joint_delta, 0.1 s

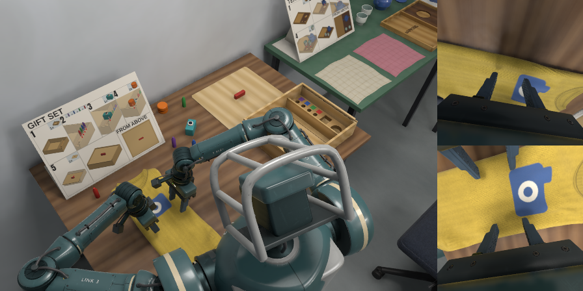R joints 98 2 -111 84 -74 60 -28, 429 88 48, -4 19 -98, 97 24 1, 51. L joints 83 59 -94 119 85 -72 -17, 397 196 48, 5 -19 -98, 97 23 0, 53. Torso joints 320. Base. Camera -254 277 1172, 58 -29 -76, -44 -90 1

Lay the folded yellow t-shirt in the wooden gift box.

R489498491500490488503500 L487497494495486512499500
